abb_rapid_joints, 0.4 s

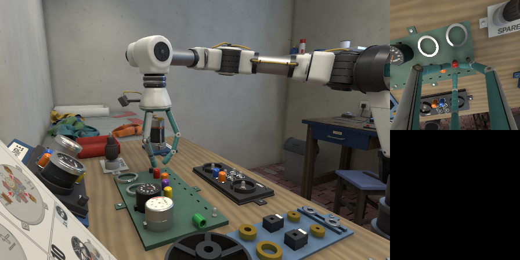R joints 105 41 -100 70 -82 89 -30, 657 -242 909, -1 0 -100, -54 -84 1, 25, tips 0 -19 199, 17 9 200, -17 9 199. Torso joints 277. Camera 746 387 1126, -30 -93 -20, -95 30 1
MoveAbsJ [104.9,41.3,-100.5,69.6,-82.2,88.9,-29.9], vmax, fine, tool0;
g_MoveTo 25.2;
Set_thumb [0.0,-18.8,199.3];
Set_index [16.5,9.3,199.7];
Set_middle [-16.7,9.3,199.1];
Set_torso [277.4];

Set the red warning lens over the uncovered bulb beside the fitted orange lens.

MoveAbsJ [104.5,41.2,-100.5,69.3,-82.6,88.2,-30.1], vmax, fine, tool0;
g_MoveTo 25.5;
Set_thumb [0.0,-18.4,199.2];
Set_index [16.0,9.2,199.7];
Set_middle [-16.9,9.3,199.1];
